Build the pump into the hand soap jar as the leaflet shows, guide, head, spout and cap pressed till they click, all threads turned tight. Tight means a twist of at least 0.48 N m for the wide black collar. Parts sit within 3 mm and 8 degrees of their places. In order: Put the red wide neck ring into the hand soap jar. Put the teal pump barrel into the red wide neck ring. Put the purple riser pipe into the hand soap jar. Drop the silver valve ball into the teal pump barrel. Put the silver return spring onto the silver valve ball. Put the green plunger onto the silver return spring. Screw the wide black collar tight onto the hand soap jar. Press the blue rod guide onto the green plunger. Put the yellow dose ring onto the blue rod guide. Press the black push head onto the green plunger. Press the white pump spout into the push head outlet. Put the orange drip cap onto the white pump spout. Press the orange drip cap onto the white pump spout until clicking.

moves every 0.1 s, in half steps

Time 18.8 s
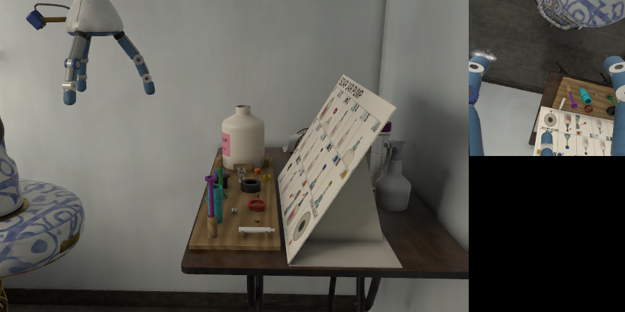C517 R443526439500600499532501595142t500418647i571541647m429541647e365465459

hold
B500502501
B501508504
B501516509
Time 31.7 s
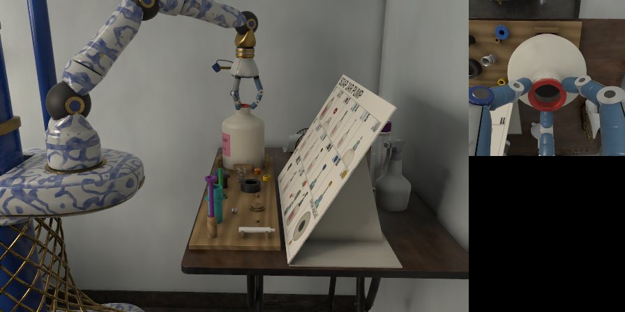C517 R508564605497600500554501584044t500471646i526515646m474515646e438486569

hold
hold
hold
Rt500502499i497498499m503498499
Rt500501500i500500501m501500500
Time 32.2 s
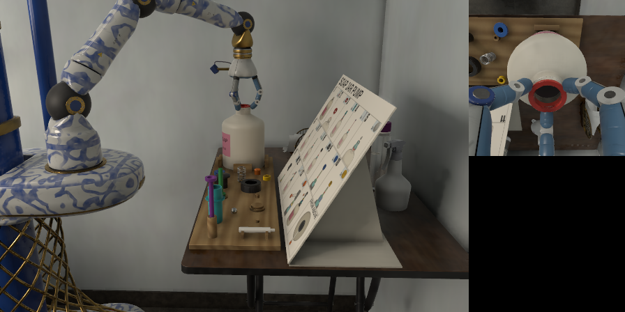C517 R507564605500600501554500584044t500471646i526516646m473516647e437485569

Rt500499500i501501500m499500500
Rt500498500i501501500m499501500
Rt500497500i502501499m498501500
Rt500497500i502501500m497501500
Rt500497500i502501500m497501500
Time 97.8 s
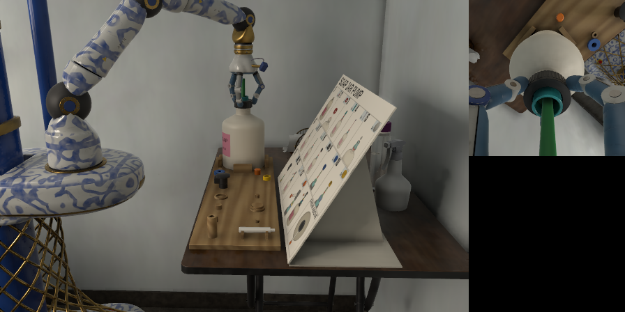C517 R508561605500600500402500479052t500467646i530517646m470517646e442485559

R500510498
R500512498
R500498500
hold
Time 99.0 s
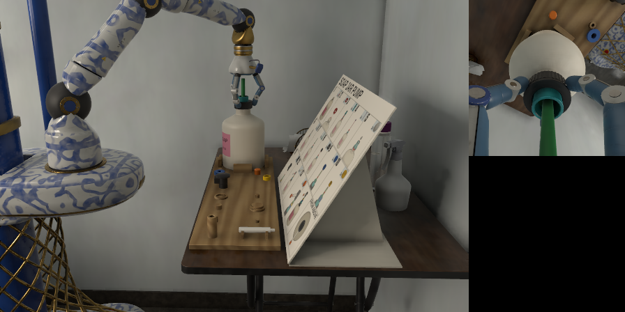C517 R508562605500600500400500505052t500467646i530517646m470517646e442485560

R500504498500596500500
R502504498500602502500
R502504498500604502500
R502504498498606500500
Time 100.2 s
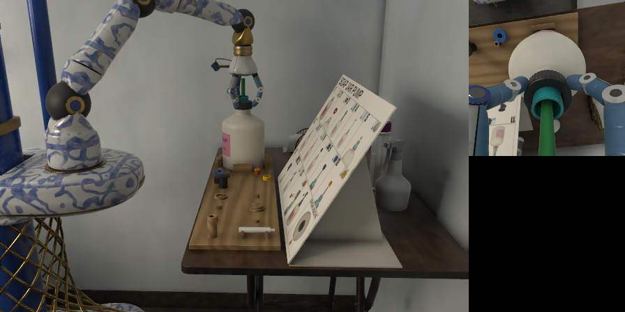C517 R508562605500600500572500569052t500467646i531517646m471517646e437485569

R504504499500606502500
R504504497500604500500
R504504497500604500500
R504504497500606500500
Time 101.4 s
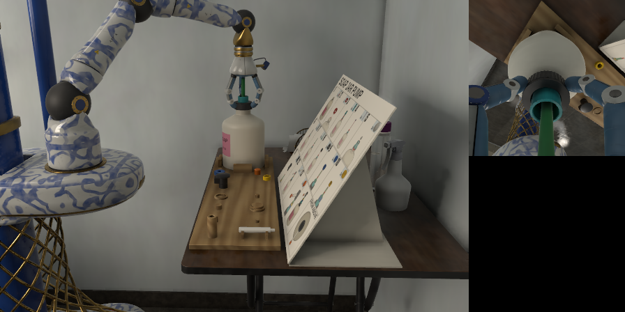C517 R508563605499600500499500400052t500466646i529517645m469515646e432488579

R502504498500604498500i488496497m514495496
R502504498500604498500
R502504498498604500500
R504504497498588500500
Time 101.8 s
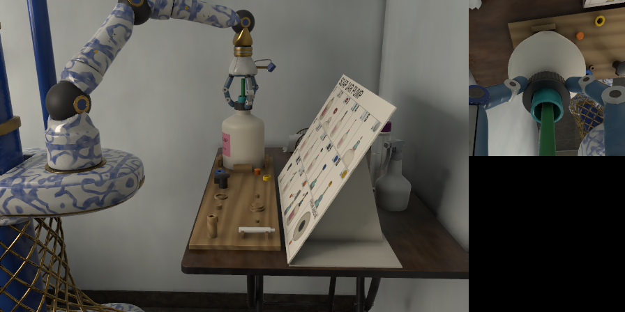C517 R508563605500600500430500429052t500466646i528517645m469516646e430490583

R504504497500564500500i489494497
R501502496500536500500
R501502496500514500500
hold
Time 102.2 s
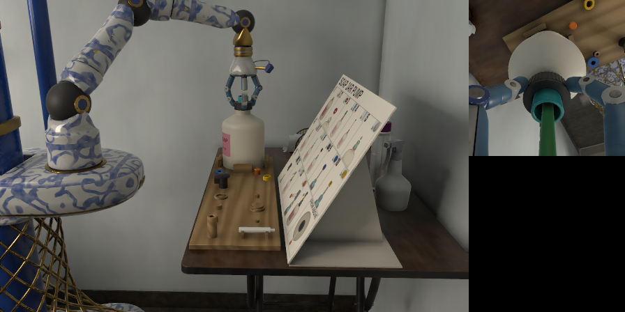C517 R508563605500600500416500446052t500467646i529517645m469517646e430490585

hold
R502498498t500505498i494496498m509496498
R502494498500494500500t500501500i499500500m501500500
R502494498500478500500t500499500i501500500m499500500
R502496498500458500500t500499500i501500500m499501500
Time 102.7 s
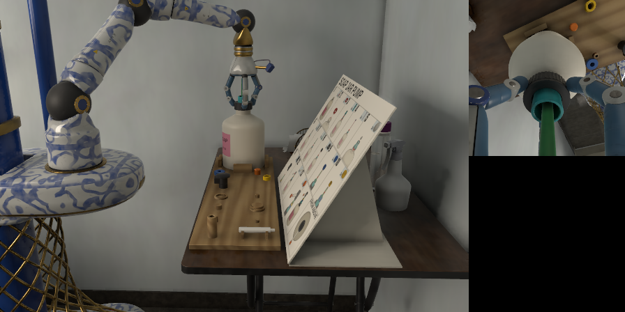C517 R508562605500600500420500440055t500466646i529518646m466517646e430490584

R502496498500430498500t500498500i502501500m500502500
R500498498500406498500t500497500i503502500m500502500
R498500500500396500500t500496500i503502500m499502500
R500500500500394500500
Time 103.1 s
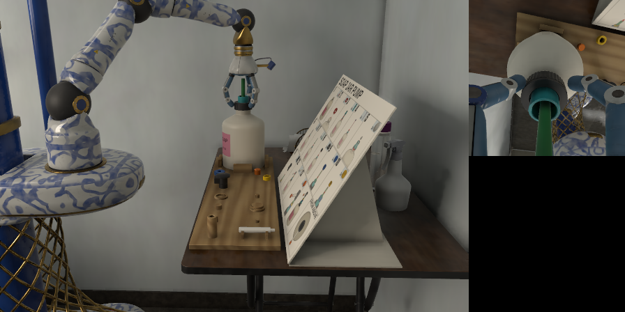C517 R508562605500600500472500404061t500462646i532520646m465518647e431488580

R500500500500394500500m500501500
R500498500500394500500t500499500i502500500m500501500
R500500500500394500500i502500501
R500500500500394500500t500499500i502500501e505496487
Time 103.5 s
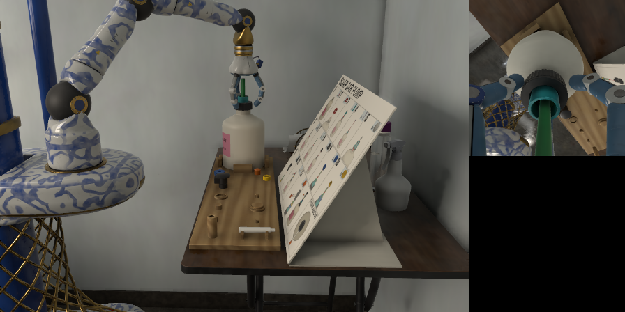C517 R508562605500600500550500413064t500460646i534520646m465520647e433487576

R500500500500394500500
R500500500502394500500
R500498498502394500500
R500498498500394500500
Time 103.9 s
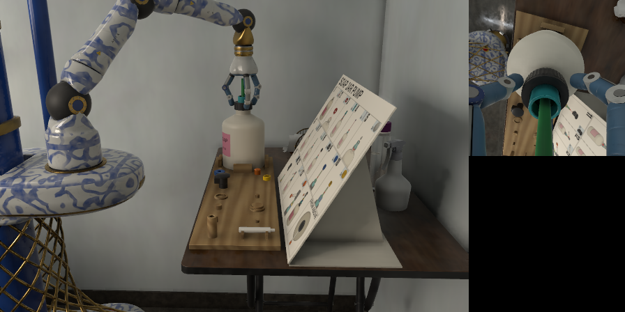C517 R508562605500600500597500476065t500459646i535520647m465520647e435485572

R500500500500394500500
R500500500500396500500
R498500500500396500500
R498500500500394500500
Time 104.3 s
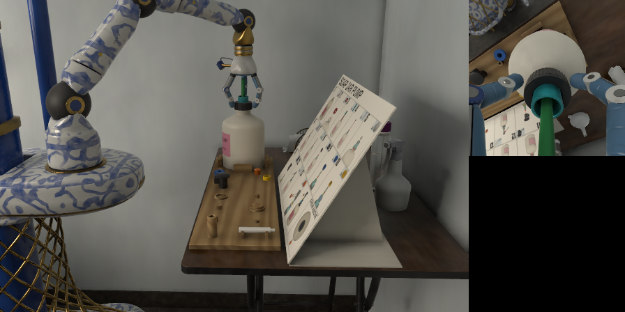C517 R508562605500600500585500553065t500459646i535520647m465520647e437485568

R500500500500394500500
R500500500500394500500e506500491
R500500500500394500500
R500500500500394500500
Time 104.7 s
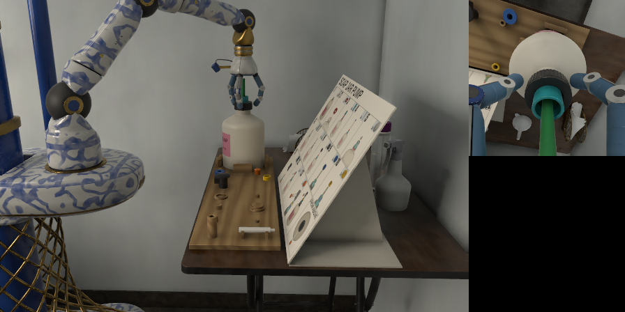C517 R508562605500600500520500598065t500459646i535520647m465520647e439485566

R500498500502394500500
R500498500502394500500
R500500500500394500500
R500500500500398498500
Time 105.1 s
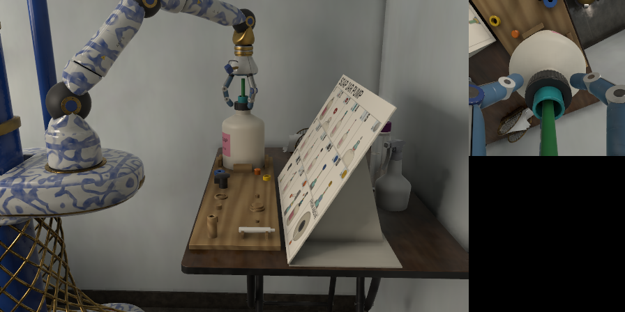C517 R508562605500600500443500582065t500459646i535520647m465520647e441485562

R500500500502416498500
R498498498500438500500
R500500500500466500500
hold
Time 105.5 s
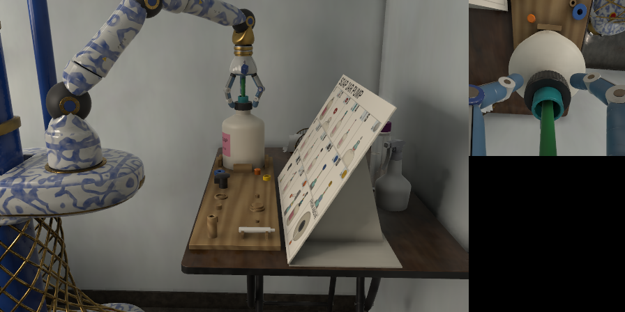C517 R508562605500600500411500546065t500459646i535520647m465520647e443485559

hold
Rt500502500i497499500m503499500
Rt500508500i493496500m507496500
Rt500501500i498499500m502499500
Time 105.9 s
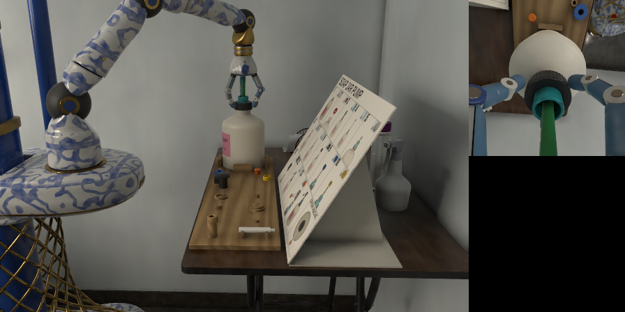C517 R508562605500600500411500546057t500464646i531518647m468518647e443485559

Rt500505499i493496498m507496498
Rt500508498i487493496m513493496
Rt500513497i483490494m517490494
Rt500510497
R500500498
R500502498
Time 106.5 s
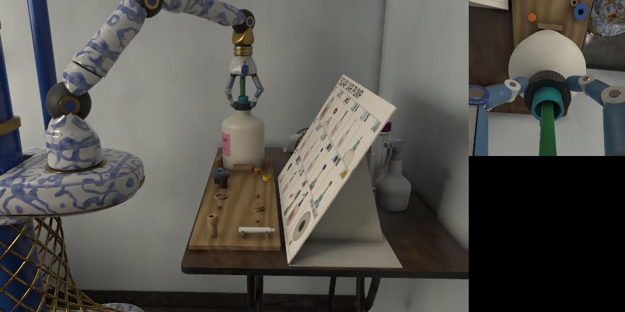C517 R508562605500600500411500546052t500467645i529517646m469517646e442485559

R500504498
R500506498m517492495
hold
R502504498500504500500
R502504498500528502500
R500506498498554502500
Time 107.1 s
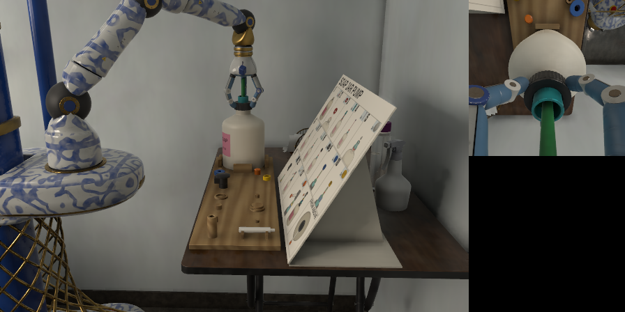C517 R508562605500600500419500559052t500467645i530517646m470517646e442485560

R500504500498580500500
R500504500500598500500
R500504498500606500500i484493495
R502504498500606502500
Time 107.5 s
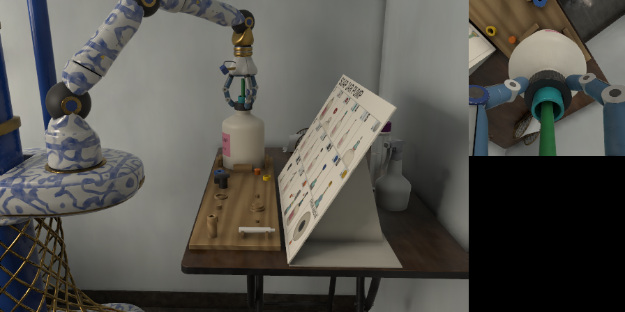C517 R508562605501600500478500598052t500467645i531516646m471518646e440484562

R502504498500606502500
R500504500498606502500
R500506500498608502500i482494495m514490495
R502506500500608500500
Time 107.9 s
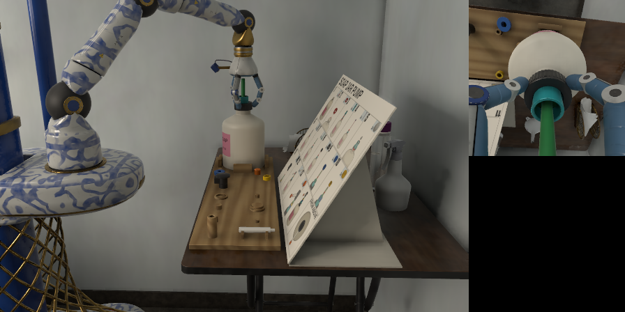C517 R508563605500600500554500584052t500467645i531516646m471517646e439485566

R502504500500606500500i481495494
R502504500500606500500
R502504500500606500500
R502504498500606500500
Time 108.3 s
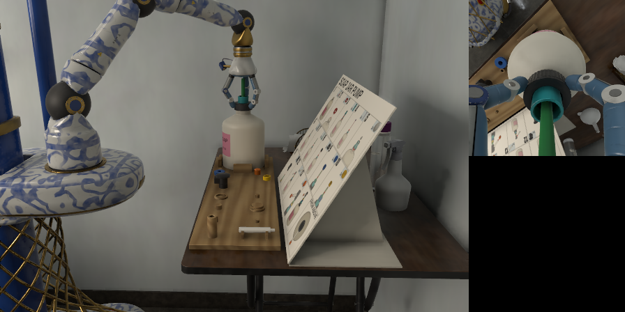C517 R508563605501600500598499520052t500466645i531516646m471516646e437485569

R502504498500608502500
R504504497500608500500
R504504497500606500500
R502504498500606500500
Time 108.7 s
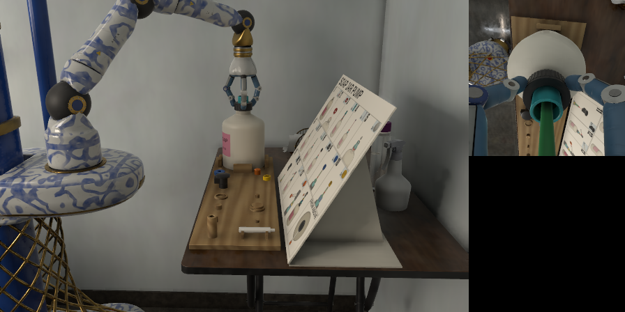C517 R508563605500600500583500444052t500466645i530516646m470516646e435485572

R502504498500608500500i482497495m515494495
R502504498500608500500
R504504497500606500500
R504504497500606500500
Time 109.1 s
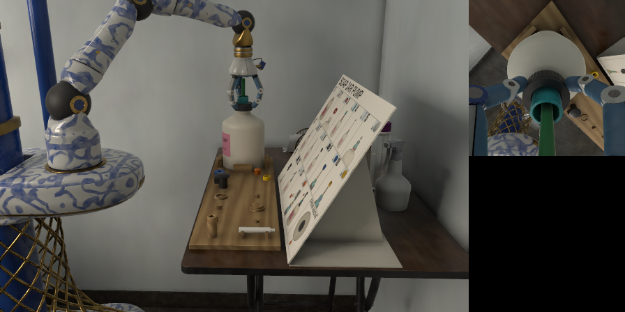C517 R508563605500600500518500402052t500466645i529516646m469516646e433487576

R502504498500606500500
R502504498500608500500i485495495
R502504498500608500500
R502504498500602500500
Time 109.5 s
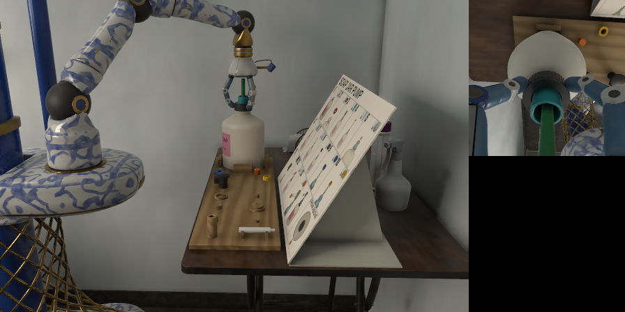C517 R508563605500600500442500418052t500466645i528517646m469516646e432488580

R504506497498586500500
R504506497498564500500
R502504498500536500500
hold
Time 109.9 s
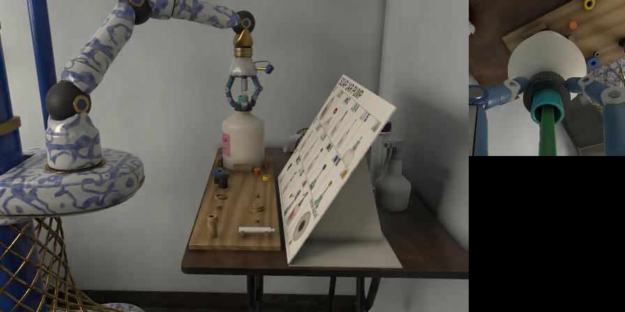C517 R508563605500600500416500446052t500467645i528518646m468516646e431489583

hold
R502500498498498500500t500507498i490495497m514495496
R501496496498494500500t500502499i496498499m505498499
R501496496500478498500t500499500i501500500m499500500
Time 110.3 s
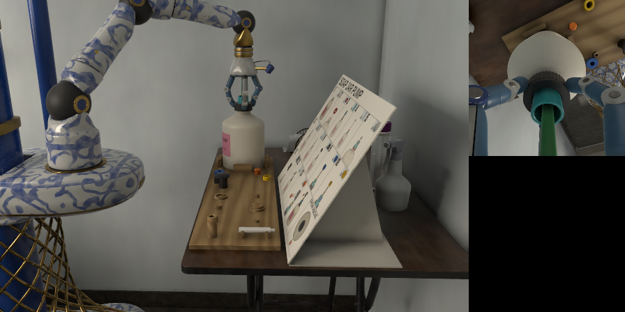C517 R508563605500600499418499443054t500466645i528518646m467516646e431489582

R502496498500458498500t500499500i501500500m500501500
R500498498500432500500t500499500i502500500m500502500
R498500500500410500500t500498500i503501500m500502500
R500500498500400500500t500497500i503502500m499502500
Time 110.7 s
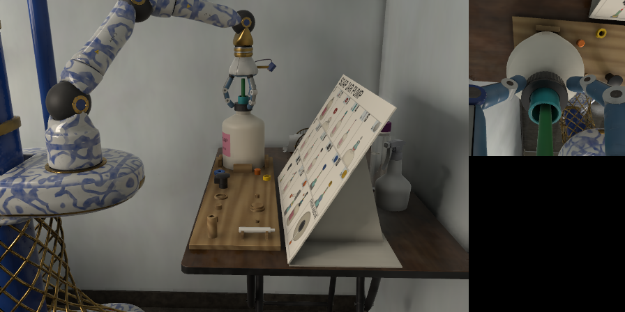C517 R508563605500600499461500408059t500463646i530519646m465518646e432488580

R500500500500398500500
R500500500500398500500t500499500
R498500500500398500500
R498500500500398500500
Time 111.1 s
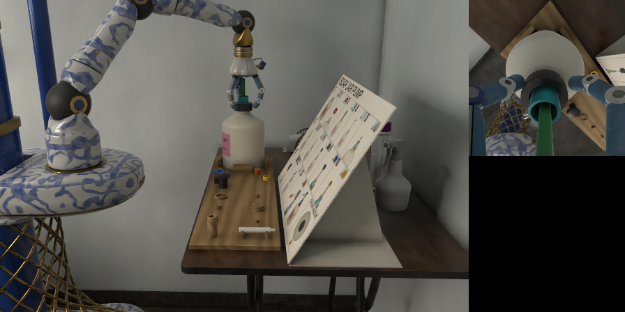C517 R508563605500600500536499407062t500461646i532520646m464519646e434486575

R500498500500398500500i502501500
R500498500500398500500
R500500500500400500500t500499500i503500500m500501500
R500500498500400500500
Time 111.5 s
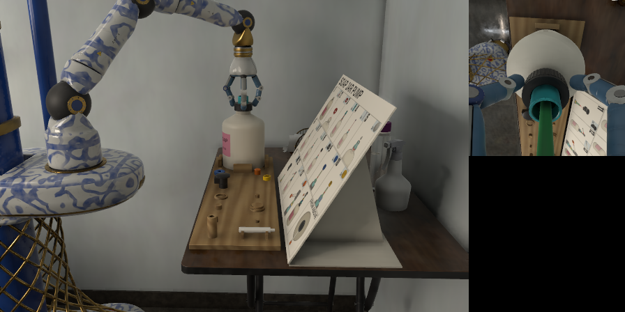C517 R508563605501600500591499458064t500461646i534520646m465519646e435485571

R500500498500398500500t500499501i502500501e506498489
R500500500500398500500t500499501
R500500502500398500500
R500498500500400500500
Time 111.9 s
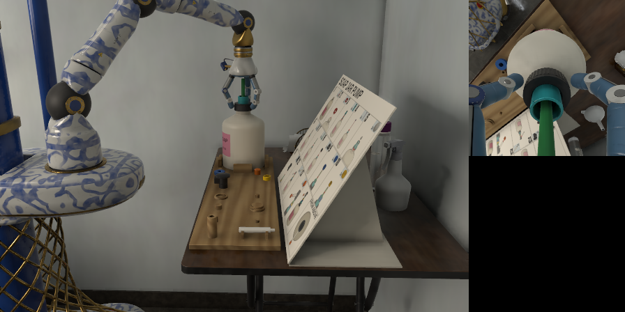C517 R508563605501600500594499534066t500459647i536521647m465520646e437485568

R500498500500402500500
R500500500500418500500
R500500500500440500500m500501500
R498500500500468500500
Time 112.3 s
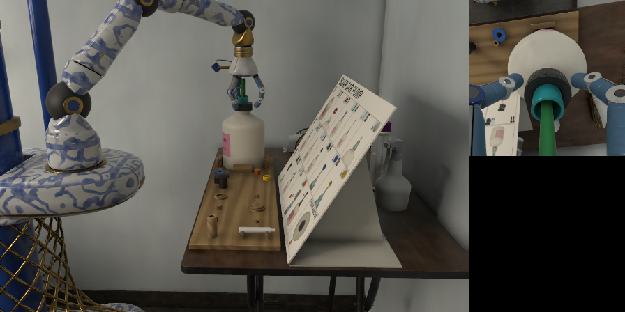C517 R508563605501600500563499578066t500459647i536521647m465520646e439484565

R498500498500490500500
hold
hold
Rt500503500i497498500m502499500
Rt500508500i493495500m507496500
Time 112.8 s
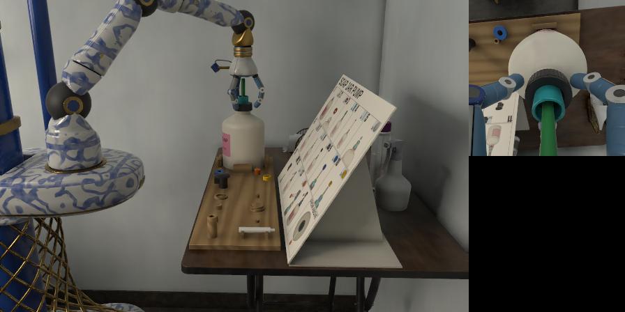C517 R508563605501600500561499579063t500461647i534520647m466520646e439484565

Rt500511500i490494500m510494500
Rt500503500i495497499m503498500
R502500500t500510496i483490493m513492495
R502506500t500522490i470482484m527484486
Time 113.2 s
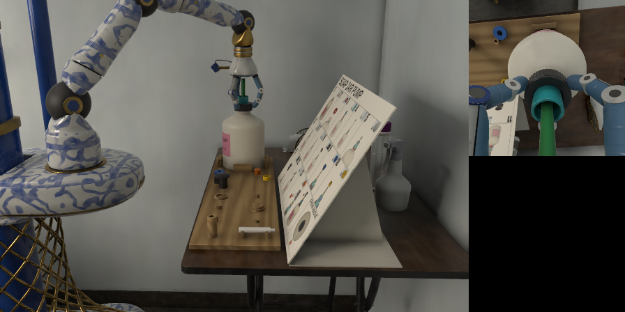C517 R508563605501600500561499579052t500466646i531517646m471516646e439484565

R500510498t500529486i463479477m534481479
R500514498t500528487i464480479m533482481
R502516500
R502516500t500526489
R502518500
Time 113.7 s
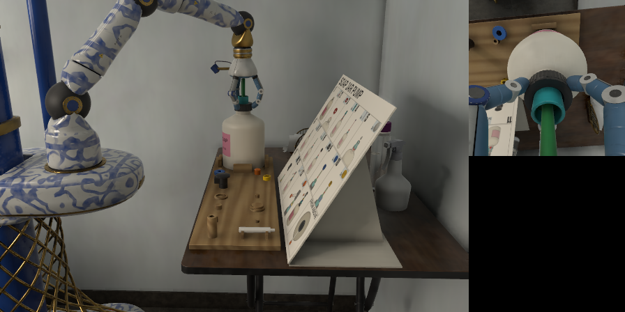C517 R508564605501600501561499579050t500468645i530517646m472516645e439484565

hold
R502520500498504502500
R502520500498526502500
R502520500500552502500
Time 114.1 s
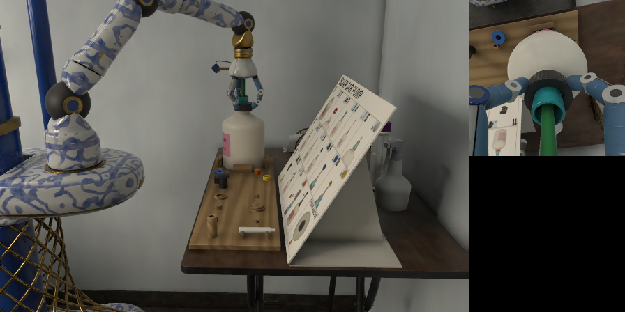C517 R508564605501600500571499570050t500468645i531517645m472516644e439485566

R502520500500572502500
R502520500500584500500
R502518500500588500500
R502518500500588502500
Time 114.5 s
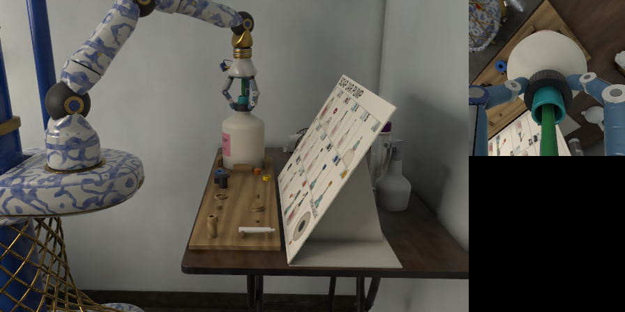C517 R508564605501600501599499516050t500468645i531516645m473516644e437485568

R504520499500588502500
R504520499498584500500
R504520499498568500500
R504520499500552500500
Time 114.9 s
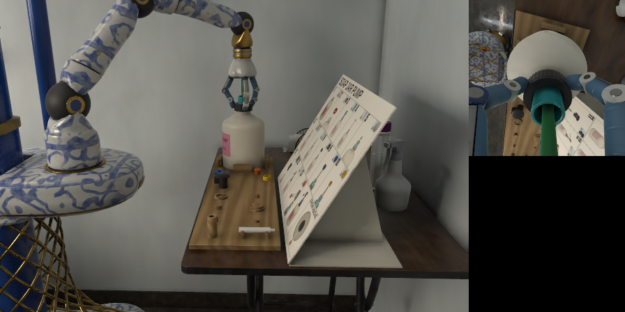C517 R508564605501600501592499462050t500467645i531515645m473516644e436485571

R504520499500546500500
R504520499500544500500
R504520499500542502500
R506520499498542502500
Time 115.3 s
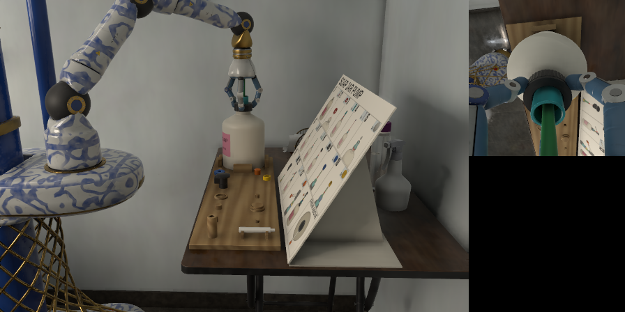C517 R508564605501600501576500435050t500467645i531515645m473516644e435485572

R506520499498544500500
R504520499500544500500
R506520499500544500500
R504502501500500500500
